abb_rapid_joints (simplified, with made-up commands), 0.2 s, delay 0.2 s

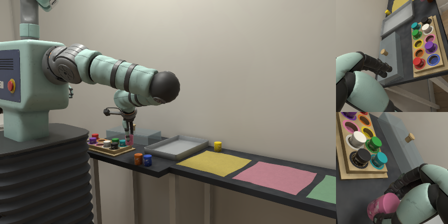R joints 36 75 -63 144 47 -62 64, 313 -171 98, 1 0 -100, 76 65 0, 27, tips 13 19 105, 18 58 105, 4 58 105. L joints 3 48 29 137 132 -127 27, 301 312 233, 0 0 -100, -58 82 0, 81, tips 13 10 103, 18 -89 104, 3 -90 105. Torso joints 286. Base. Camera -512 -1113 429, 74 65 -18, 66 -75 -2
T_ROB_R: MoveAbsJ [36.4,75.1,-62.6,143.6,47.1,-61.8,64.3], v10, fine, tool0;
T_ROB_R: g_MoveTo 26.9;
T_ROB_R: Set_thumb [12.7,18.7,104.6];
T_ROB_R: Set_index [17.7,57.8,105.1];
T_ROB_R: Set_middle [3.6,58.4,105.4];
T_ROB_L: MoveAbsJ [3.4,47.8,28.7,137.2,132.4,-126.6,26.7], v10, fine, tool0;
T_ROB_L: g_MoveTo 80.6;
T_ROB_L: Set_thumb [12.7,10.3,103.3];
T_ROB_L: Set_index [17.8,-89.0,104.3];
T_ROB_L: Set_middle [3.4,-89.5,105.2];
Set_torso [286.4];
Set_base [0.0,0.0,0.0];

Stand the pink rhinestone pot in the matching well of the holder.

T_ROB_R: MoveAbsJ [11.7,44.9,-26.5,143.8,67.0,-97.3,47.2], v800, fine, tool0;
T_ROB_R: g_MoveTo 11.6;
T_ROB_R: Set_thumb [12.8,32.1,101.1];
T_ROB_R: Set_index [17.8,49.3,103.1];
T_ROB_R: Set_middle [3.2,53.8,103.8];
T_ROB_L: MoveAbsJ [3.4,47.8,28.8,137.1,132.5,-126.6,26.6], v10, fine, tool0;
